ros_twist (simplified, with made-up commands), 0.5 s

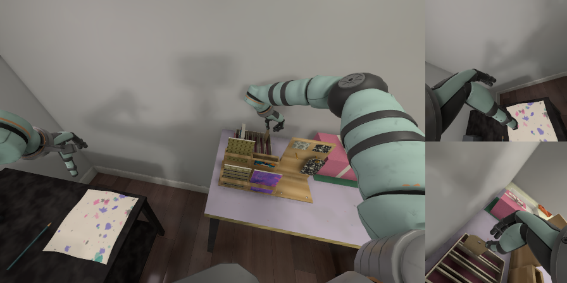R 568 -461 120, 14 -14 -98, -49 -87 5, 14, tips 12 26 105, 18 53 105, 4 53 105. L 514 223 213, 0 0 -100, -100 0 0, 81, tips 13 10 103, 18 -89 104, 3 -89 105. Base. Camera 147 -27 577, 65 -25 -72, -31 -95 4

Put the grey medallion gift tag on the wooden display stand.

right_twist: {linear: {x: 0.002, y: 0.002, z: -0.032}, angular: {x: 0.00, y: 0.00, z: 0.00}}
right_gripper: {position: 0.015}
right_thumb: {thumb_x: 0.000, thumb_y: 0.000, thumb_z: 0.000}
right_index: {index_x: 0.000, index_y: 0.000, index_z: 0.000}
right_middle: {middle_x: 0.000, middle_y: 0.000, middle_z: 0.000}
left_twist: {linear: {x: 0.000, y: 0.000, z: 0.000}, angular: {x: 0.00, y: 0.00, z: 0.00}}
left_gripper: {position: 0.081}
left_thumb: {thumb_x: 0.000, thumb_y: 0.000, thumb_z: 0.000}
left_index: {index_x: 0.000, index_y: 0.000, index_z: 0.000}
left_middle: {middle_x: 0.000, middle_y: 0.000, middle_z: 0.000}
cmd_vel: {linear: {x: 0.000, y: 0.000}, angular: {z: 0.000}}
